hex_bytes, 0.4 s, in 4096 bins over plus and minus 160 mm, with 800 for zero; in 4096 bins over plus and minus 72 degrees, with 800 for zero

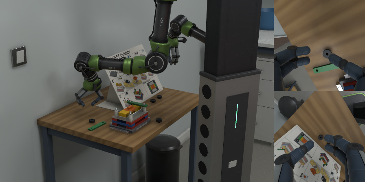R 192 637 2275, -1 100 0, 38 0 -92, 22, tips 0 -20 146, 12 19 146, -12 19 147. L -245 763 1927, -26 97 4, 88 22 42, 34, tips 0 26 130, 12 -25 131, -12 -25 131. Base. Camera 848, 0 34 94, 100 0 0

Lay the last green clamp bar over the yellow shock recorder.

7FC8027FF800800800D3A8008008008008008008008008006618A97DE739719593B9C800800800800800800800800800800800800
